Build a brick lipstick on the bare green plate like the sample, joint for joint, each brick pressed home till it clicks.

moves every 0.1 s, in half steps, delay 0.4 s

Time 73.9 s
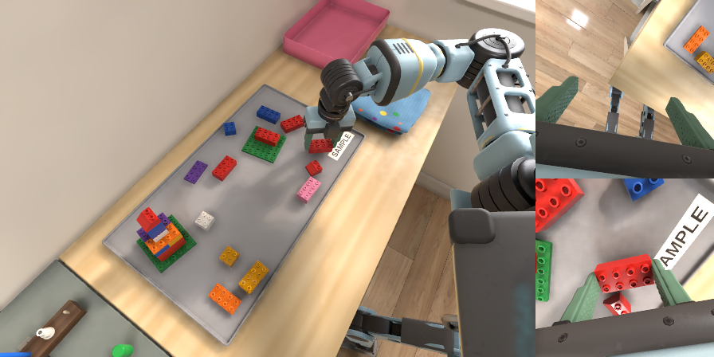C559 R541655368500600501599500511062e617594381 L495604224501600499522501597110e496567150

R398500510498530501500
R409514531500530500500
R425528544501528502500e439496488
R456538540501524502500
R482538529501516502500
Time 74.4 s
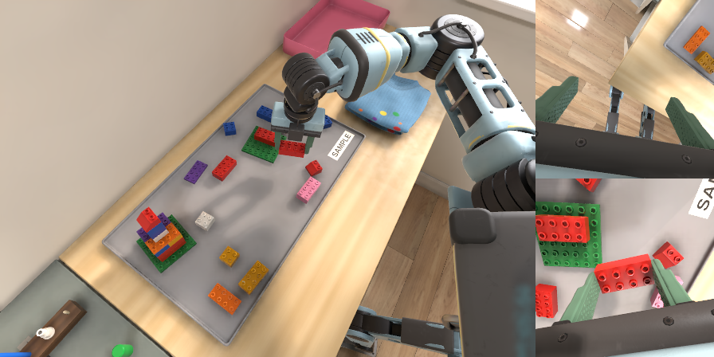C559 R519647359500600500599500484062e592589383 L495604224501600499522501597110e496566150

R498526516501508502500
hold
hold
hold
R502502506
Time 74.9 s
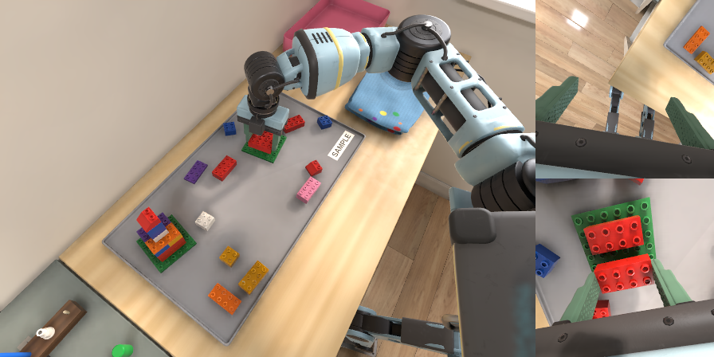C559 R502654367500600500592499462062e577589380 L495604224501600499522501597110e496566150

R504506509
R503510507
R502510504
R501510502
R501510502
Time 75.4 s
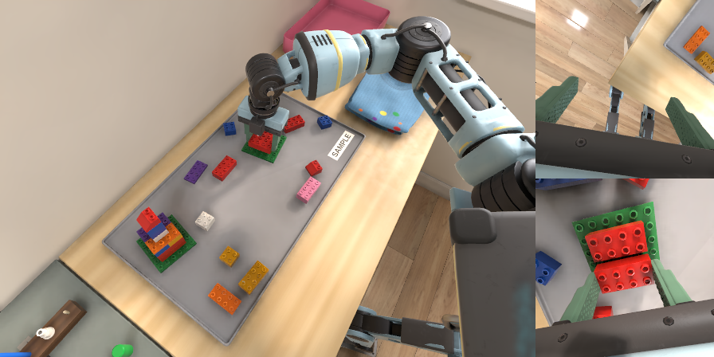C559 R503655368500600500592500461062e578589380 L495604224501600499522501597110e496566149

R500514500
R500516500
R500524500
R500528500
R500526500
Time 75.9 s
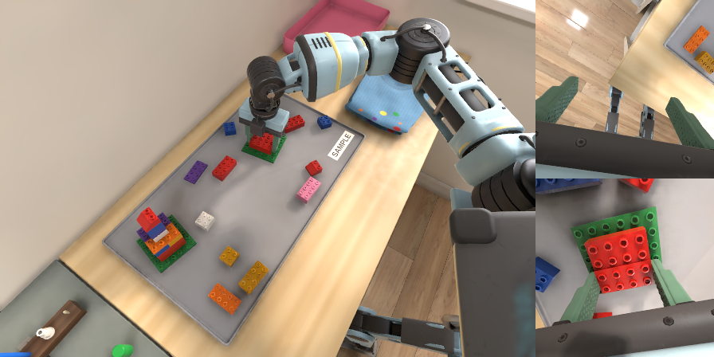C559 R503658369500600500592500461062e578590380 L495604224501600499522501597110e496566149

hold
hold
R500512500
R500502500500500500512
R500500500
hold
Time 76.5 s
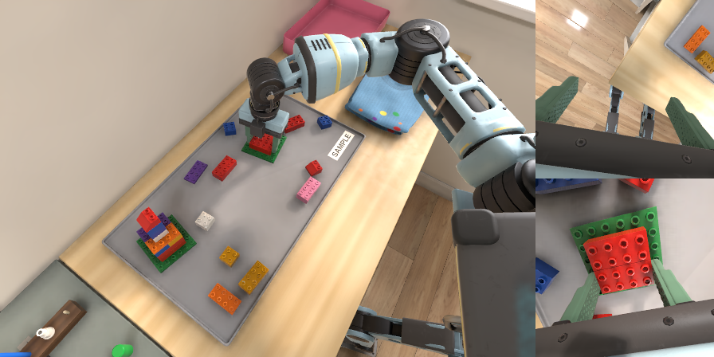C559 R503658369500600500592500461062e578591380 L495604223500600499522501597110e496566150

hold
hold
hold
R501474502500488500500
R506448504500472500500
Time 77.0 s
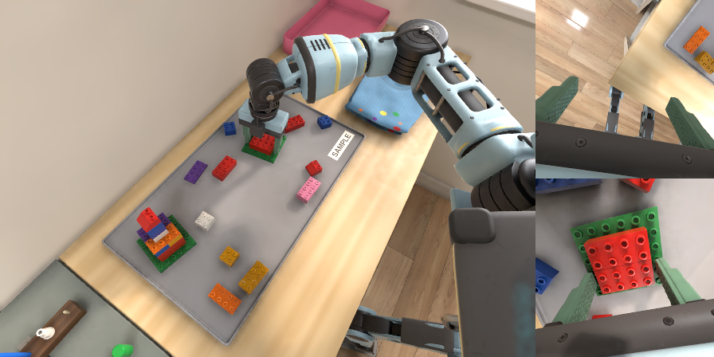C559 R503659369500600500592500461074e578591380 L495604224501600499522501597110e496566149

R522436521500456500500
R540442540499446498500
R558468556499440498500
R565498564500440500500
R566520566500440500500
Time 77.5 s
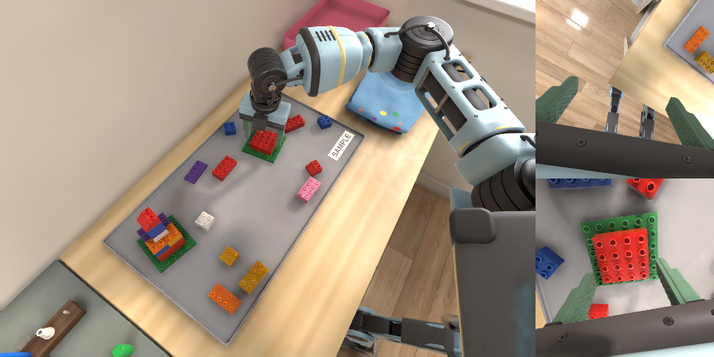C559 R504651370500600500597500474074e579589381 L495604224501600499522501597110e496566150

R559530560502440499500
R542534543502450499500
R525534524499464498500
R511522511500482500500
R503508503500494500500
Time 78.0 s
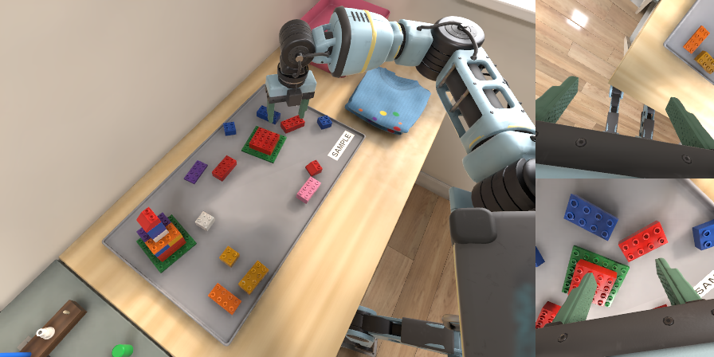C559 R520648386500600500596500529074e595590383 L495604224501600499522501597110e496566149

hold
hold
R499516498
R501530497502500499500
R502532499
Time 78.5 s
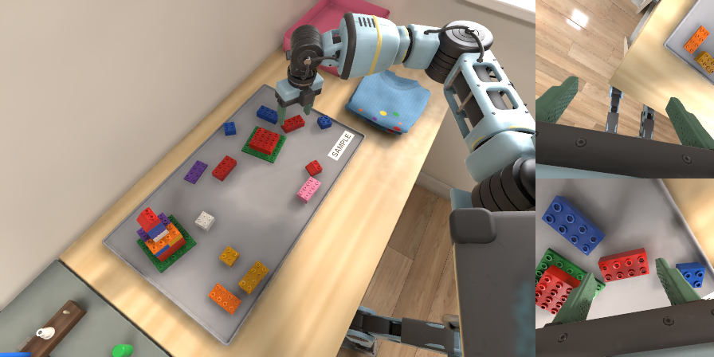C559 R524653390500600500587500549074e601592383 L495604224501600499522501597110e496566149

R500524500
R500512500
R500504500
hold
R500502500500500500478
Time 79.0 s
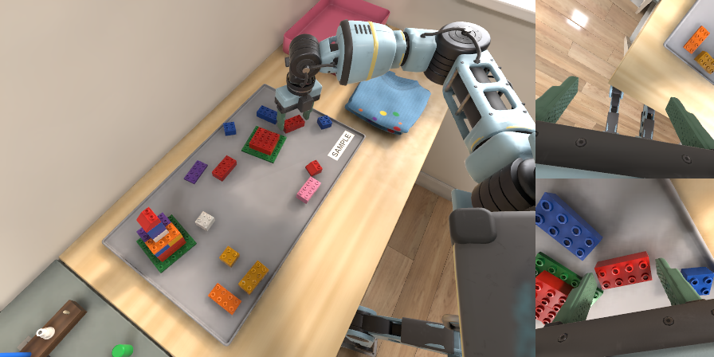C559 R525659390500600501587499549074e600593383 L495604224501600499522501597110e496566149

hold
hold
hold
hold
hold
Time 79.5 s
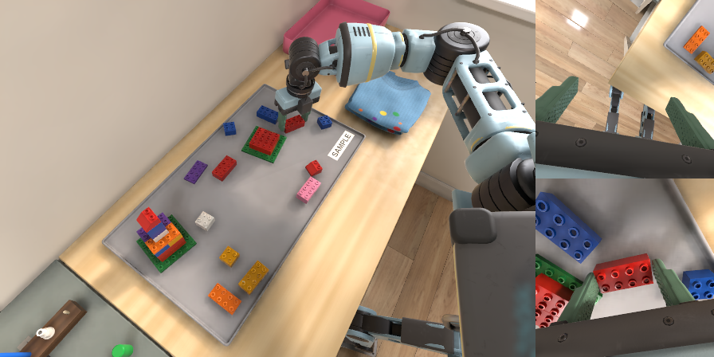C559 R525660390500600501587499549063e600593383 L495604224501600499522501597110e496566149

R499478498500492500500
R496454495500480500500
R485438485500468500500
R474436469500462500500e478480500 Le500502500
R461450453499458498500
R450472443499456498500 L500500500
R446500438500456500500
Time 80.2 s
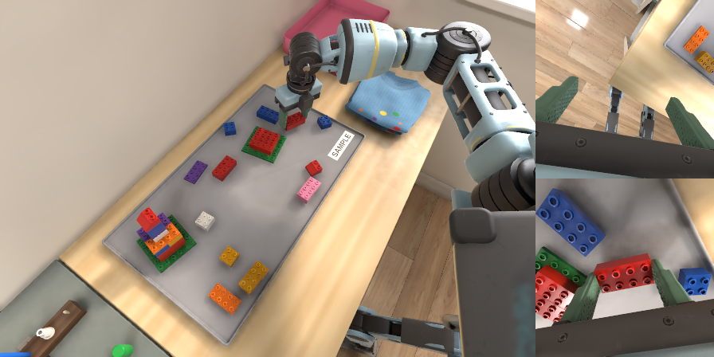C559 R524655390500600501583500555062e601592383 L495604224501600499522501597110e496566150

R453518444500458500500
R465526458498466501500
R479526474498476501500
R489516489500488500500
R497506497500496500500
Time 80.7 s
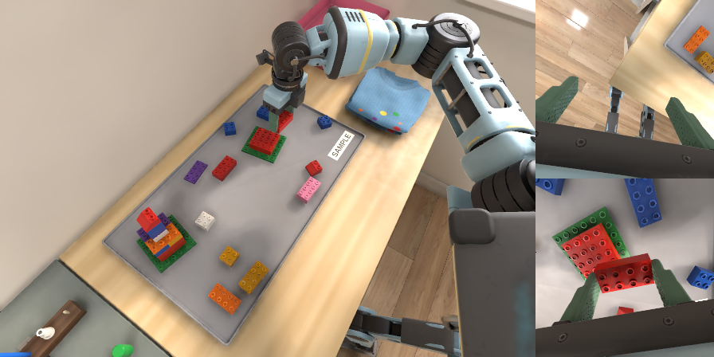C559 R513645377500600501556499583062e590588382 L495604224501600499522501597110e496567150

hold
hold
hold
R500504500
R501508502
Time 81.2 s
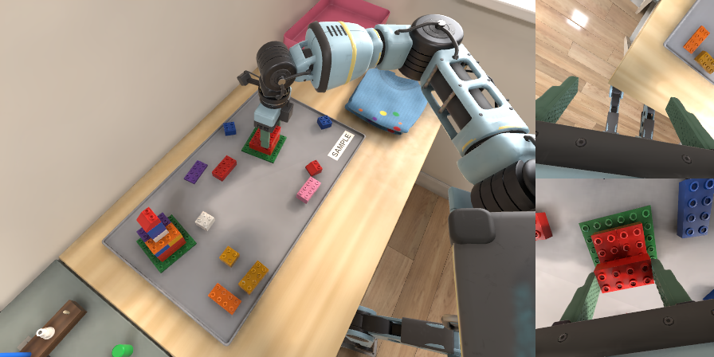C559 R508650371501600500539500592062e584589381 L495604224501600499522501597110e496567150

R501510502
R500508500
R500508500
R500510500
R500512500
